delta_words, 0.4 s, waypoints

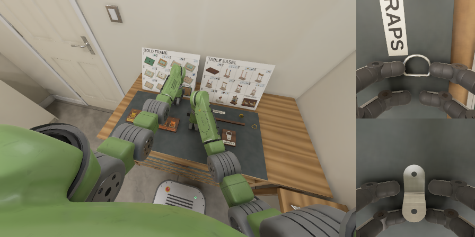R 103 674 395, 0 100 0, -25 0 -97, 30, tips 18 -24 131, 18 22 131, -18 18 129, -18 -18 129. L -3 672 601, 0 100 0, 33 0 94, 25, tips 18 22 131, 18 -20 132, -18 -12 128, -18 12 128. Base. Camera 1506, 0 83 56, 100 0 0

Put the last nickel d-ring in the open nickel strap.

R right 3 up 3 near 1 cw 1 open 7t500498499i500504500m500508502r500493501 L right 5 up 26 near 8 close 14t500495497i500507497m500499500r500501500 B500500500
